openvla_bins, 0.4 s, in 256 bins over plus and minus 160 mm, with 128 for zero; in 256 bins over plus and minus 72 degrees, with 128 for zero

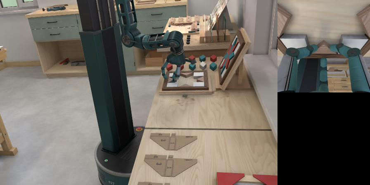R 174 -79 1495, -20 85 49, -64 26 -72, 36, tips 0 -26 152, 23 13 152, -23 13 152. Base. Camera 635, -11 -90 -43

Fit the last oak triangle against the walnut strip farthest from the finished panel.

126 119 124 128 128 128 62 128 128 128 128 128 128 128 128 128 128 128 128
